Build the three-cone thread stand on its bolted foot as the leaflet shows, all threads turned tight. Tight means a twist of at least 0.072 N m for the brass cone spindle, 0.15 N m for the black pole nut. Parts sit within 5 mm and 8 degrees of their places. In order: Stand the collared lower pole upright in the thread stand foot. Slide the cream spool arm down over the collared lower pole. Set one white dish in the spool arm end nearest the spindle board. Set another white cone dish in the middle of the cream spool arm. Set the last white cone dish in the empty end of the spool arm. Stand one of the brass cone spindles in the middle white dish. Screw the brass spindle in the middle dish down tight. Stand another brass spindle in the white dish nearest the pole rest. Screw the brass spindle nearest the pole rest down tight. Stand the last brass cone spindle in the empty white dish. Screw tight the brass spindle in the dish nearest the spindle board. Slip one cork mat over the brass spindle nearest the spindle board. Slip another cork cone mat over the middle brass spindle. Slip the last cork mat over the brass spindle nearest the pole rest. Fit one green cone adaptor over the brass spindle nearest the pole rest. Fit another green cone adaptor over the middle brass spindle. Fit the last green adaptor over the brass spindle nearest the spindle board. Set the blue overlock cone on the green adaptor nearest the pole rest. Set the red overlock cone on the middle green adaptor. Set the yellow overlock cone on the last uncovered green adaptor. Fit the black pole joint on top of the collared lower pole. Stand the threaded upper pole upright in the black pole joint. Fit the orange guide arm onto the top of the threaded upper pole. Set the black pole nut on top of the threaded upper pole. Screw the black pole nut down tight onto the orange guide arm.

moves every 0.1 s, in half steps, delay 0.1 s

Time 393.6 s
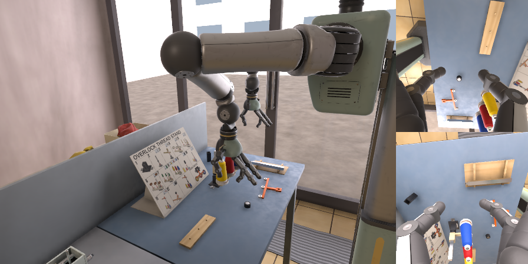C519 R569614599501600500585499448056t500462645i523602629m500536646r477603629e633505596 L522614453501600499415501553054t500537645i523398629m500465647r477397629e491506397

hold
B506500500
B517500500
L497500499 B530500500
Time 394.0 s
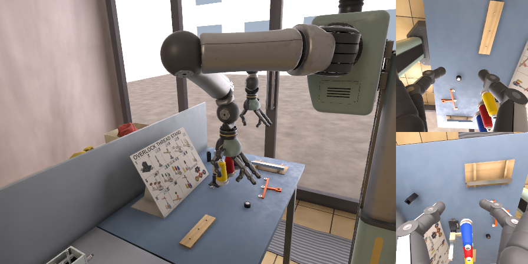C519 R568614600500600500585500448056t500462645i523602629m500536646r477603629e633505597 L521613454500600499415501552054t500537645i523398629m500465647r477397629e490506398

B539501500
B545501500
B546500500
B543500500
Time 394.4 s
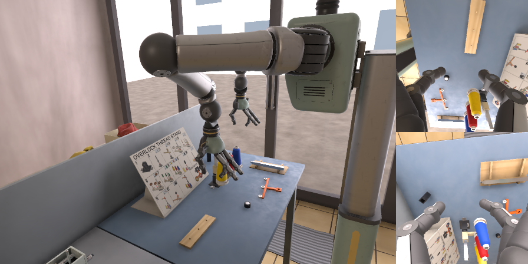C519 R552614609501600499585499448056t500462645i523602629m500536646r477603629e618505605 L505614463501600499415501552054t500537645i523398629m500465647r477397629e477506406

R510494494 B536500500
B527500500
B516500500
hold
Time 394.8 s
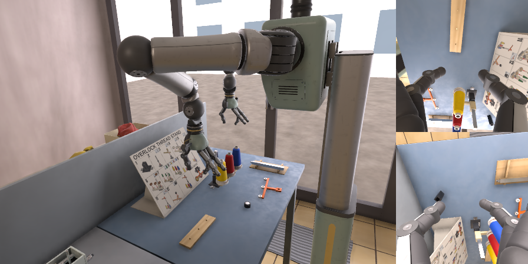C519 R540614616501600499585499448056t500462645i523602629m500536646r477603629e606505613 L493614471501600499415501552054t500537645i523398629m500465647r477397629e463506414

hold
hold
hold
hold
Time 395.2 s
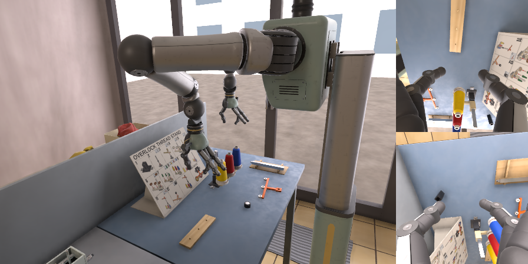C519 R541614616500600500585500448056t500462645i523602629m500536646r477603629e605505614 L494613470500600499415501552054t500537645i523398629m500465647r477397629e462506414

hold
hold
hold
hold
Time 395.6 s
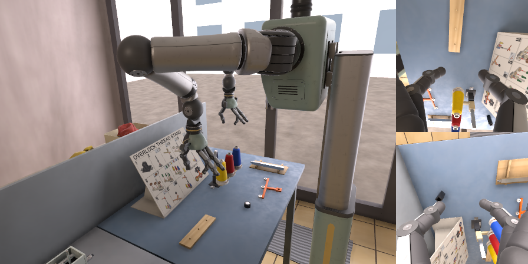C519 R540614617501600499585499448056t500462645i523602629m500536646r477603629e604505614 L493614471501600499415501552054t500537645i523398629m500465647r477397629e462506415

hold
R483518496500490500500t500503500m500497500
R464542494500480500500t500505500m500495500
R451558493500472500500
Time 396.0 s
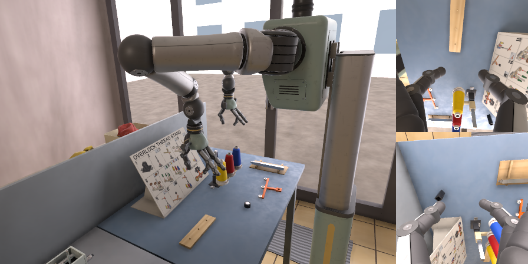C519 R538617616500600499588499452054t500463645i523602629m500535646r477603629e602506614 L493613471500600499415501552054t500537645i523398629m500465647r477397629e462506415

R445564491500468500500t500505500m500495500
R444568490500466500500t500505500m500495500
R444566490501466502500t500506499i500499501m500491499r500499501
R444566490501466502500t500501500i500501500m500499500r500499500
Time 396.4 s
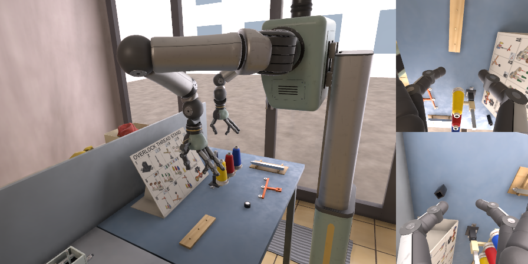C519 R525632615501600499597498475043t500469645i523602629m500529646r477603629e586513611 L493614471501600499415501552054t500537645i523398629m500465647r477397629e462506415

R445566491501468502500t500503499i500500501m500496499
R445564491501468502500t500500501i500500499m500502500r500501499
R446562493501468502500i500499500r500504496
R455552492501474502500i500501499m500502501r500504496e444554455
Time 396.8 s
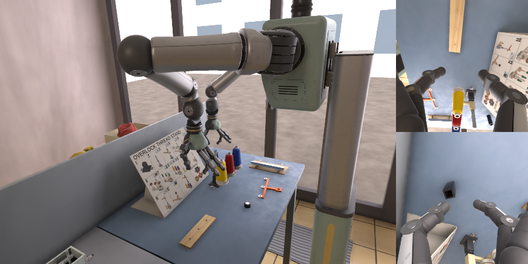C519 R513647613501600499600499499038t500471645i523602630m500527646r477599632e570523603 L493614471501600499415501552054t500537645i523398629m500465647r477397629e462506415

R468538494501480502500i500501500
R485518495r500504496
R496504498r500504496
hold
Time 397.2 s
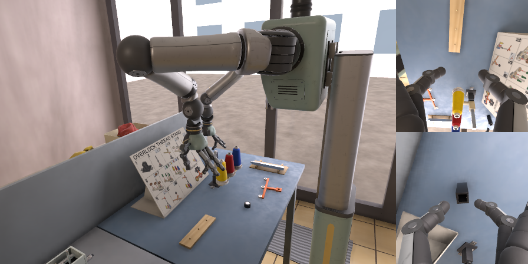C519 R507654612501600499599499511040t500470645i523603629m500528647r477600632e561531596 L493614471501600499415501552054t500537645i523398629m500465647r477397629e462506415

hold
R503516501
R504536502
R504542500502500499500e488548472
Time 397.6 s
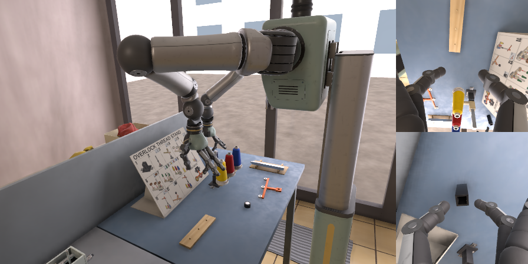C519 R507657613500600499599500511040t500470645i523603629m500528647r477600632e561532595 L493614471501600499415501552054t500537645i523398629m500465647r477397629e462506415

R502534499e488544472
R503520498
hold
hold
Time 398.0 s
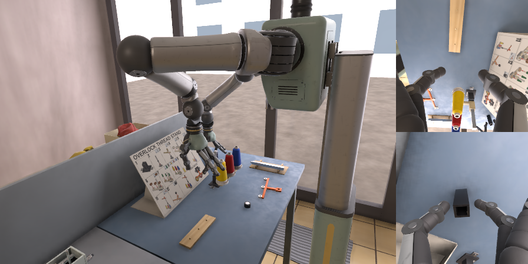C519 R507663613501600500599499511040t500470645i523603629m500528647r477600632e559540591 L493614471501600499415501552054t500537645i523398629m500465647r477397629e462506415

hold
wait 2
Rt500505500m500496500r500503497
Rt500506500m500495500
Rt500506500m500495500
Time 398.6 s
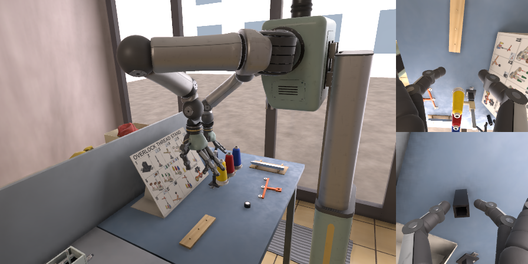C519 R507663613501600500599499511037t500472645i523603629m500527647r477599632e559540591 L493614471501600499415501552054t500537645i523398629m500465647r477397629e462506415

Rt500506500m500495500
Rt500506500m500495500
Rt500506500m500495500
Rt500506500m500495500
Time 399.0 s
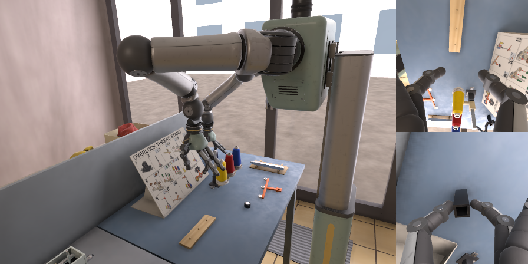C519 R507663613501600500599499511024t500479645i523603629m500521647r477599632e559540591 L493614471501600499415501552054t500537645i523398629m500465647r477397629e462506415

Rt500504500m500495500
Rt500509496i500499501m500486495r500502498
Rt500518492i500496503m500473487r500499500
Rt500525487i500493506m500463479r500497503
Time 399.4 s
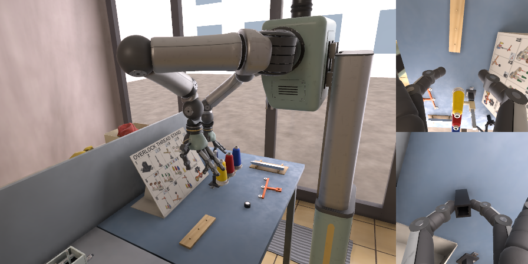C519 R507663613501600500599499511019t500482645i523602630m500519647r477598633e559540591 L493614471501600499415501552054t500537645i523398629m500465647r477397629e462506415

Ri500494505r500495504
R501480497t500525488i500494505r500496503
R502448496i500494505m500463479r500495503
R504418491500498500500i500494504
